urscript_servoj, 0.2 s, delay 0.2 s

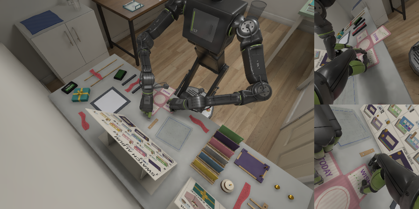R joints 65 9 -77 64 54 -58 19, 575 33 2, -10 -7 -99, 80 59 -13, 33, tips 15 14 108, 15 80 109, 6 44 75, -10 40 66, -22 39 60. L joints 49 46 -64 95 90 -54 -46, 460 135 3, 2 -7 -100, -20 98 -7, 0, tips 33 -78 95, 29 -112 120, 5 -40 64, -10 -37 58, -22 -38 54. Torso joints 448. Base. Camera 888 419 838, -38 -39 -84, -70 72 -3
servoj([1.1280, 0.1552, -1.3355, 1.1125, 0.9500, -1.0152, 0.3295]) # right
rq_move(168) # right
set_thumb([0.015, 0.014, 0.108]) # right
set_index([0.015, 0.080, 0.109]) # right
set_middle([0.006, 0.044, 0.075]) # right
set_ring([-0.010, 0.040, 0.066]) # right
set_little([-0.022, 0.039, 0.060]) # right
servoj([0.8505, 0.8100, -1.1181, 1.6494, 1.5728, -0.9428, -0.7979]) # left
rq_move(255) # left
set_thumb([0.033, -0.078, 0.095]) # left
set_index([0.029, -0.112, 0.120]) # left
set_middle([0.005, -0.040, 0.064]) # left
set_ring([-0.010, -0.037, 0.058]) # left
set_little([-0.022, -0.038, 0.054]) # left
set_torso([0.448])
set_base([0.000, 0.000, 0.0000])

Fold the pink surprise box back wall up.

servoj([1.1171, 0.1808, -1.3411, 1.1746, 0.9346, -1.0383, 0.3646]) # right
rq_move(167) # right
set_index([0.015, 0.080, 0.110]) # right
set_little([-0.021, 0.039, 0.059]) # right
servoj([0.8544, 0.8031, -1.1303, 1.6457, 1.5498, -0.9481, -0.7814]) # left
set_index([0.028, -0.109, 0.121]) # left
set_little([-0.021, -0.037, 0.055]) # left
set_base([0.000, 0.000, 0.0001])
